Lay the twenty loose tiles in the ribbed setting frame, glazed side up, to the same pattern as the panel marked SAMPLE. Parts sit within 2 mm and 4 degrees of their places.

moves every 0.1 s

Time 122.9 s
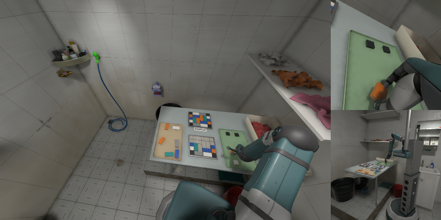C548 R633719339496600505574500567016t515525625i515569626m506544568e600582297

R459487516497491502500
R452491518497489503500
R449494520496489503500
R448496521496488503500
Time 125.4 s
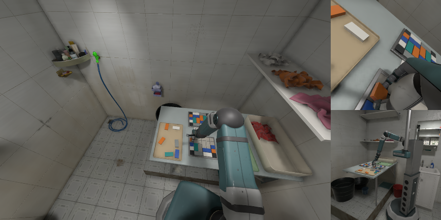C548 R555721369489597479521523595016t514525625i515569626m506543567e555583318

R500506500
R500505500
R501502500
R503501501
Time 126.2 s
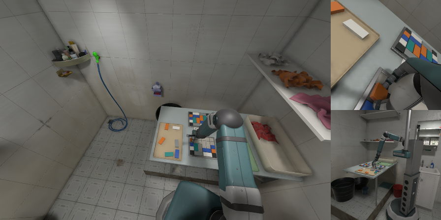C548 R556723370490597479521523595017t514524625i515568626m506543567e555584318

Rt500497500i500503500
Rt500495500i500505500
Ri500505500m500500502
Rt501498500i500503500m500500505
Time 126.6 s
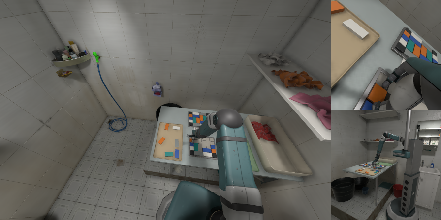C548 R556723370490597479521523595023t514520625i515573626m506544568e555585318

Rm500500505
Rm500500504
Ri500500499
Rm500500502
hold
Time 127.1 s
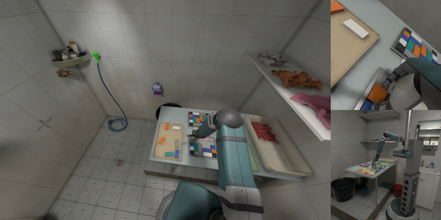C548 R556723370490597479521523595024t515520625i515573625m506543574e555585318

hold
hold
R500494500t500498500i499502501
R502489499t500497500i499503501
R508488495501500499500i500502500
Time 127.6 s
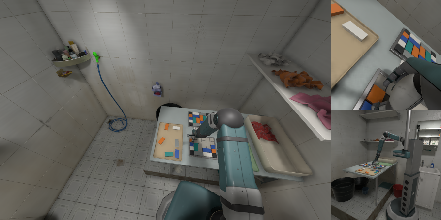C548 R556721369490597479521523595026t515518625i515576626m506543574e556582318

R516489489501499498500
R527490483502499497500
R536492479502499495500
R540494476502499494500
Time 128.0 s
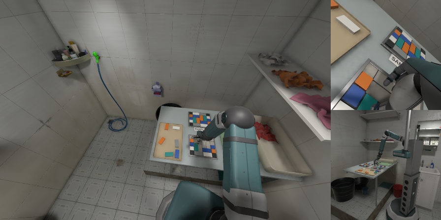C548 R567717363495598482521519596028t515517625i515576625m506543574e562577314

R542495475502499494500
R543497474502500494500
R543498474502500493500
R543498474502500493500
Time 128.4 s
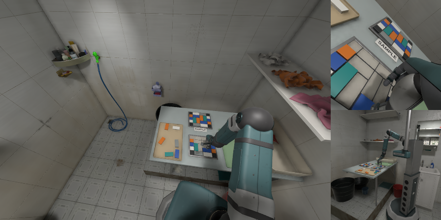C548 R584715352504599485522514597028t515517625i515576625m506543574e572574310

R543499473502501492500
R543501473502501492500
R543501474502501491500
R543502474502501491500
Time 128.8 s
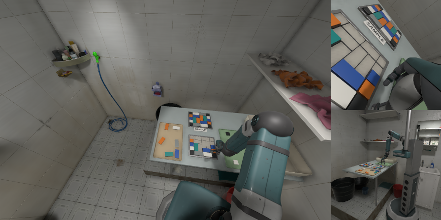C548 R602715341515598488524508597028t515517625i515576625m506543574e583574305

R543503473501501490500
R543504473501501490500
R542505474501501489500
R540506475501501489500
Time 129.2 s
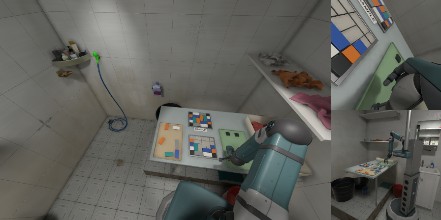C548 R620717330529595490526502596028t515517625i515576625m506543574e595577299

R536507477501501490500
R528508482500501492500
R519508488500501494500
R510505494
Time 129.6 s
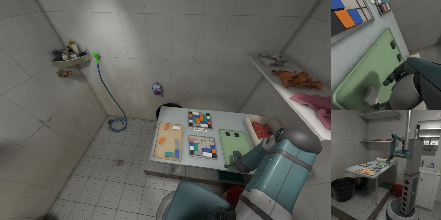C548 R632720323540591490528499596028t515517625i515576625m506543574e603583296

hold
hold
R500500499
hold
hold
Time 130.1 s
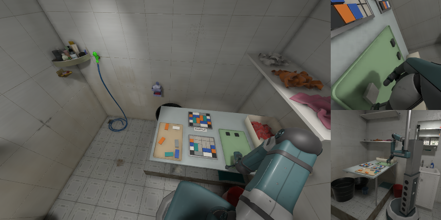C548 R634720322541591490528498596028t515517625i515576625m506543574e603583295

R499502500499496496500t500505499i500498500
R498503500498492492500t501508499i501495500m500500497
R498504500498491490500t500504499i500498500m500500499
R498504500498492490500t500499500m500500501
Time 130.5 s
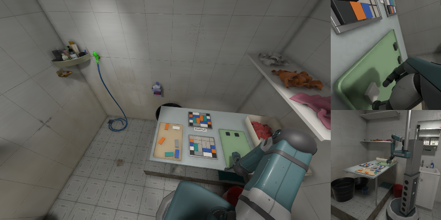C548 R633721322552585492518498598021t515523624i516573625m506543573e604586296

R499507499499495494500m500500502
R500510500t500503500i500496500
R500510500t500504500
R500507500
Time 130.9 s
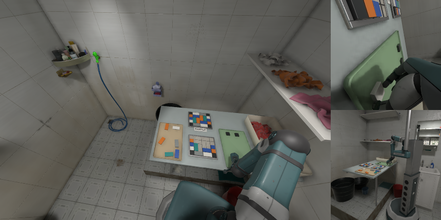C548 R633725322555583493515498599018t515524624i516570625m506543574e604591298

R499504500t500504500i500496500
Ri499501500
Rt501500500i500499500
Rt501503499i500496499m500500498
Rm500500497
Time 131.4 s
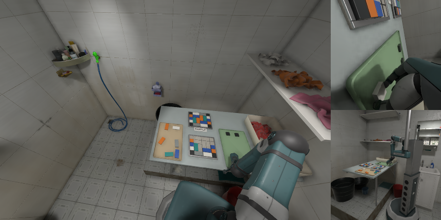C548 R633726322555583493515498599017t514525624i515570625m506543573e604592298

R501500500501503503500t501505499i500494499m500500497
R502499500501506507500t501503500i500497500m500500497
R502498500502509510500m500500497
R502499501503512512500m500500497
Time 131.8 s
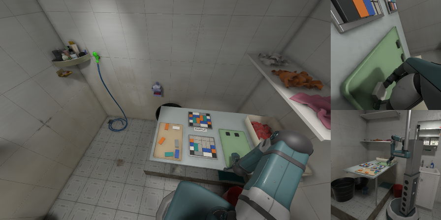C548 R633725322544589490525498597017t514525624i515569625m506543569e605590297

R503499501504513513500t501504499i500496499
R502499500504513512500
R502499500504514512500
R502499500505514511500
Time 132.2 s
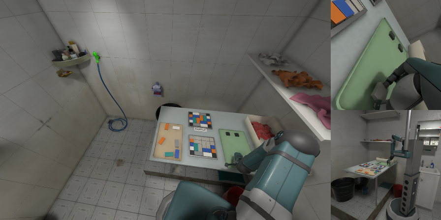C548 R634725322525596489544498590016t515525624i515569625m506543568e605587295

R502499500506514510500
R502500500506514509500
R502500499505512508500
R502499499504510506500
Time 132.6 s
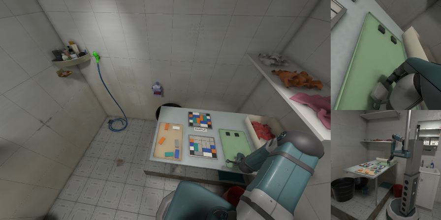C548 R634725322511599494561498579016t515525624i515569625m506543568e606586294

R501493499
R499487501
R496483505499498500500
R491483510498496501500
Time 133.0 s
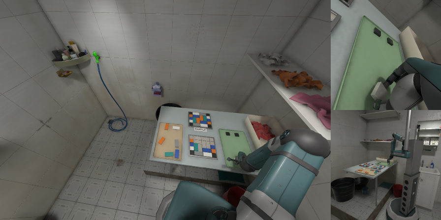C548 R633720324509599494562499579016t515525624i515569625m506543568e604581293

R483483519497492502500
R477485528495489502500
R472489533494487502500
R469493535494487502500
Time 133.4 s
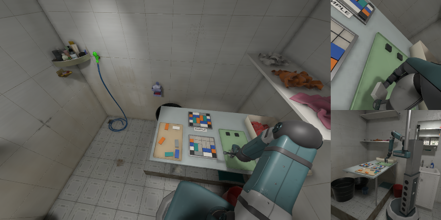C548 R623714335508599488548507588016t515525624i515569625m506543568e596575297

R468496536494487503500
R468499537494487502500
R468502537494486502500
R468505536494487502500t499504499i501495499
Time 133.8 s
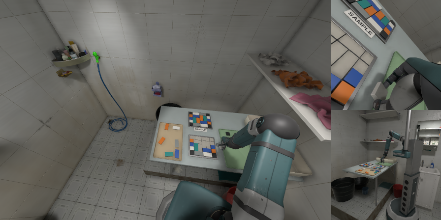C548 R610714350508598480529517594016t515525624i515569625m506543568e586575304

R469507533495488502500t499505499i501494499m500501499
R472509530496490501500
R479510523497493501500t500506499i501494499m500501498
R486510515498495501500
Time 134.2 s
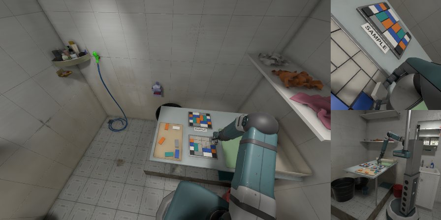C548 R600718361509596475516523596016t514525624i515569625m506544567e579580310

R492505507t501505499i501495499
R496501503500499500500t501504500i501496500
Rm500499501
R500500500t500504500i500496499
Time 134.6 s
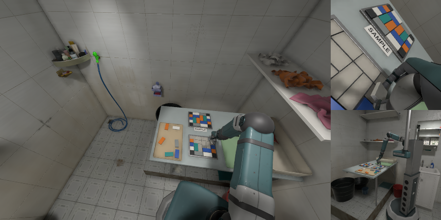C548 R599719363510596475514523596017t514525624i516569626m506544566e578582312

Rm500500502
R501503501500502501500
R501506502500503502500
R501508501500503501500
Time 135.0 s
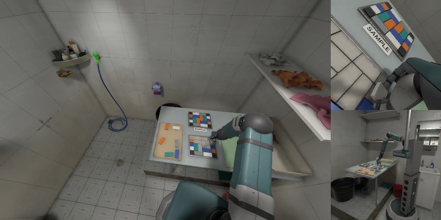C548 R599721363508596475517524596017t514525625i515569625m506544568e578584312

R500508500
R500506500
R500504500
R502502500
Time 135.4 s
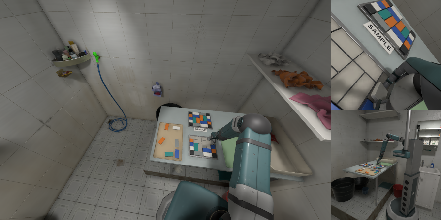C548 R599723363507596475517524596017t514525625i515569625m506544568e579586313

R503501501
hold
R502500501t500503499i500497500
Rt500501500i500499500
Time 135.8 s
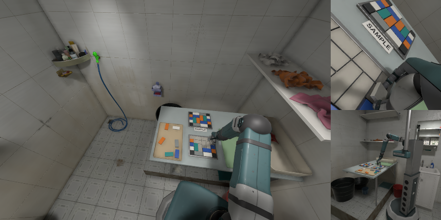C548 R600723363507596475517524596018t514524625i515568625m506544568e579586313

Rt500499500i500502500
Rt500498500i500504500
Rt500498500i500505500
Ri500502500
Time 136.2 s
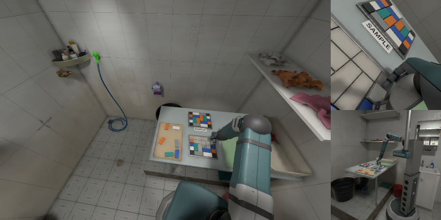C548 R600723363507596475517524596022t514521625i515572625m506544568e579586313

hold
hold
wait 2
R500494500t500496500i500503500m500499502
R498489500500499500500i500504500m500499504
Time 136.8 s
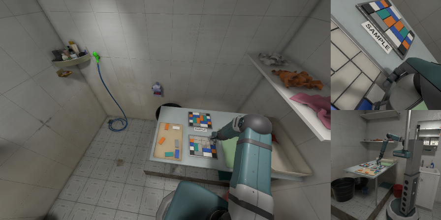C548 R600722363507596475517524596024t514519625i515573625m506544569e579586312

R489487500501497499500i500504500m500500505
R478488501501494499500m500500504
R464491501502491498500t501499499
R453493502503488498500
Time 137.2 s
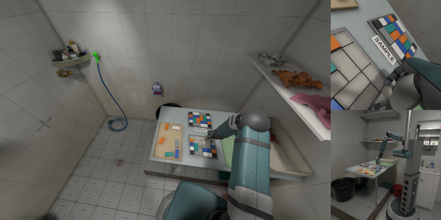C548 R589717364512597479507521598028t515517624i515576625m506543574e574580312

R447495501503486498500t501500500
R445496502503486498500
R444497502504486498500
R443497502504485498500
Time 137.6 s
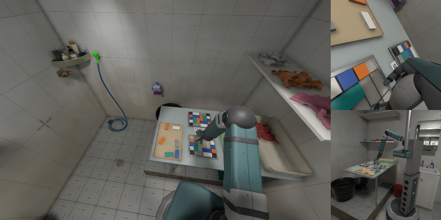C548 R566716365519597487487516598028t515517625i515576625m506543574e561577314

R443498501504485498500
R443499501504485499500
R443499501504485499500
R443500501504485499500
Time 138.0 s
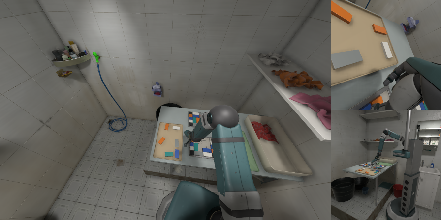C548 R543715366524597498465511593028t515517625i515576625m506543574e546576315

R443501501504486499500
R443502501504486500500
R443502501505486500500
R443502500505486500500
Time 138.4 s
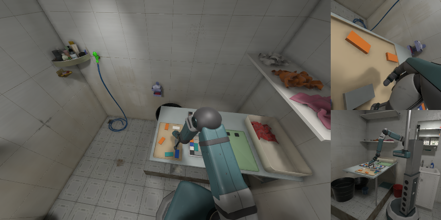C548 R519716368525596509446505584028t515517625i515576625m506543574e532578315

R443503500505486500500
R445504500505487500500
R448506500505488500500
R452507500504489500500
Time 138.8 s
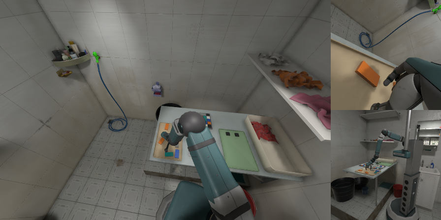C548 R497718369522595521431500573028t515517625i515576625m506543574e520582313

R463507500503492500500
R475507499502495501500
R486504499502497501500
hold
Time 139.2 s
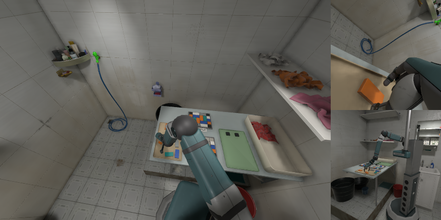C548 R488720369520595525426498568028t515517625i515576625m506543574e513587312

hold
hold
R500507500
R500513500499501500500t500505500i500496500
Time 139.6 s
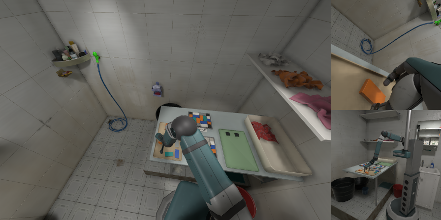C548 R487722369520595525426498568028t515517625i515576625m506543574e513588313

R500513500
R500509500t500505500i500496500
Rt500505500i500496500
Rt500504500i500496500
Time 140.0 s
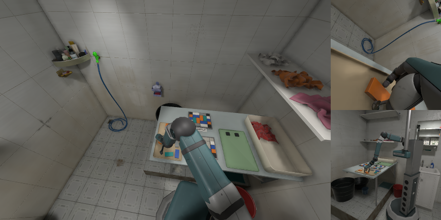C548 R487725369520595524427499568019t515523625i515571625m506543574e513591314

Rt500505500i500496500
Rt500502500i500496500
Rt500503499i500498500
Rt501506498i501495499m500500497
Ri500496499
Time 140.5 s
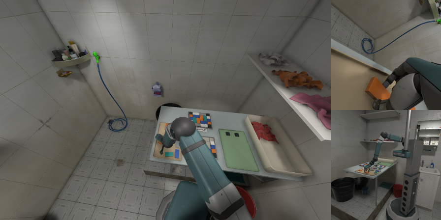C548 R487725369520595524427499568016t515525624i516569625m506543572e513591313

Rt500505499m500500497
Rm500500497
R500500500
hold
hold
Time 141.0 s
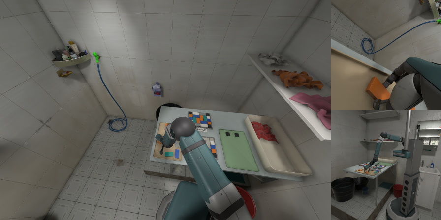C548 R487725369520595524427499568016t515525624i515570625m507544569e513591314

R500500499502497498500
R499500499505493496500
R499500498507491495500
R500500498509489494500
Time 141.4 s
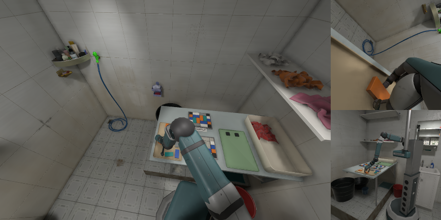C548 R487725369523591534420498560016t515525624i515570625m507544569e512592313

R500501498510488493500
R500501498511489493500
R500501498510491495500
R501501498508493496500t500503500
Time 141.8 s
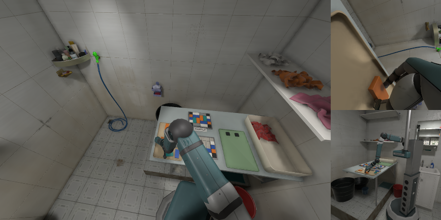C548 R487725369525583550412498547016t515526624i515570625m507544569e511594313

Rt500501500i500499500
R500500500501499499500t500499500i500501500
Rt500497500i500504500
Rt500496500i500504500
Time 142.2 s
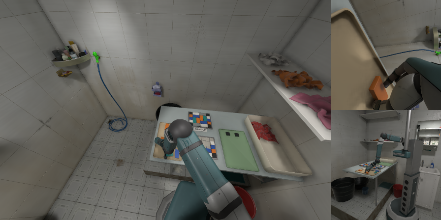C548 R487725369525581552411499545020t515523624i515572625m506544569e510595313

Rt500497500
Rt500498500i500501500m500500502
Rt500498500m500500504
Rm500500504
Rm500500503
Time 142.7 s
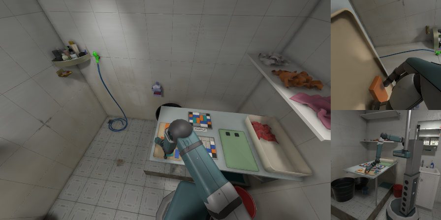C548 R487725369525581552411498545024t515520624i515574625m506543572e510595313

Rm500500502
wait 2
R500494499t500497500i500502500
R500489499t500494500i500506500
R500491500497502501500t500483500i500517500
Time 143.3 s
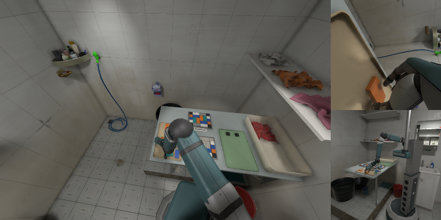C548 R487723369525581552411498545027t515518624i515576625m506543574e511593313

R500496502494505503500t500481500i500519500
R501498503492508505500
R501499502490511506500
R501498502489512507500
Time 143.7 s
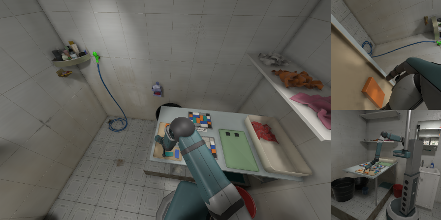C548 R487722369524588540416498555055t515499625i515595625m506543574e512590313

R501498502489513508500
R500498503490514508500
R501498503491514508500
R501498502491514508500
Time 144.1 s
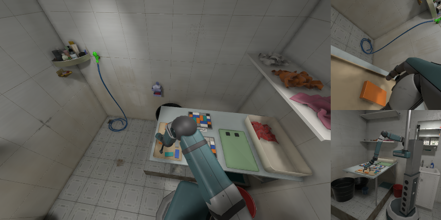C548 R487722369519596522429498571056t515498624i515595625m506543574e513588313

R501498501492514509500
R501499502493515509500
R502499502494515509500
R502499501494515509500
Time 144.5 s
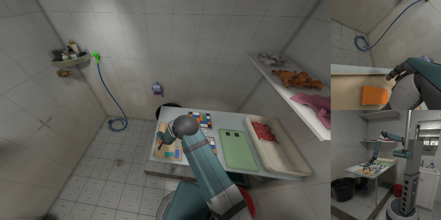C548 R487721370509599508447498585056t515498624i515595625m506543574e515587313

R502498501495515510500
R502499501495515510500
R502499501496515510500
R502499501497515510500
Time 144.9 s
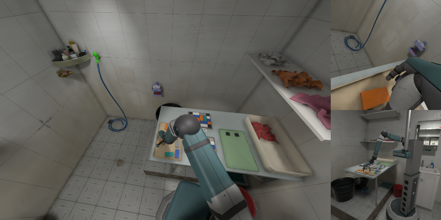C548 R487721370495600500468498595056t515498624i515595625m506543574e516587314

R503499500497515510500
R503499500498515511500
R502500500498514511500
R502500500499514511500
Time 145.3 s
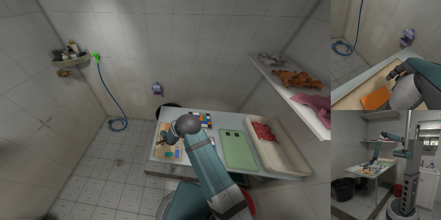C548 R488721370478598499489498599056t515498624i515595625m506543574e517588314

R503500499499514512500
R503500499500514513500
R502500499501513513500
R502501498502512512500
